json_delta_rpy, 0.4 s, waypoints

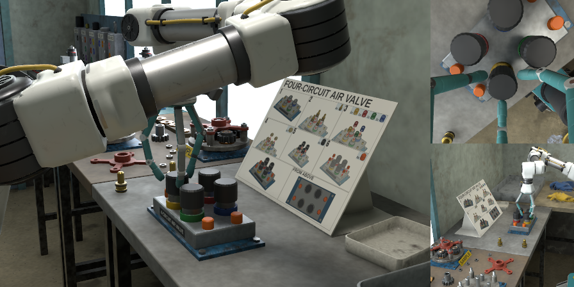R 423 51 101, 0 0 -100, -97 -24 0, 51, tips 0 -31 199, 28 16 200, -27 16 199. Camera -18 -870 433, 48 84 -25, 87 -50 0

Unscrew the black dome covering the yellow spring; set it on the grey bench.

{"arm": {"position": {"x": -0.3, "y": -0.3, "z": -0.1}, "rotation": {"roll": 0.0, "pitch": 0.1, "yaw": -56.1}, "grip": 0.30, "thumb": {"thumb_x": 0.0, "thumb_y": -0.8, "thumb_z": 0.5}, "index": {"index_x": -0.2, "index_y": 0.5, "index_z": 0.0}, "middle": {"middle_x": -0.2, "middle_y": 0.1, "middle_z": 0.0}}}
